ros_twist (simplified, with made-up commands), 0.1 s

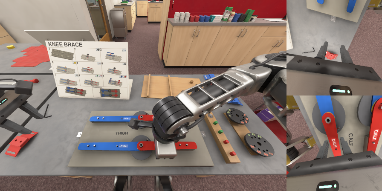R 225 -56 50, 0 0 -100, 100 1 0, 39. L 260 350 151, -1 0 -100, -100 -1 1, 40. Base. Head 0 47. Camera 120 0 429, 68 0 -73, 0 -100 0

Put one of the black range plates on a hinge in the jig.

right_twist: {linear: {x: -0.009, y: 0.000, z: 0.144}, angular: {x: 0.00, y: 0.00, z: 0.00}}
right_gripper: {position: 0.039}
left_twist: {linear: {x: 0.000, y: 0.000, z: 0.000}, angular: {x: 0.00, y: 0.00, z: 0.00}}
left_gripper: {position: 0.040}
cmd_vel: {linear: {x: 0.000, y: 0.000}, angular: {z: 0.00}}
head: {pan: 0.00, tilt: 0.00}
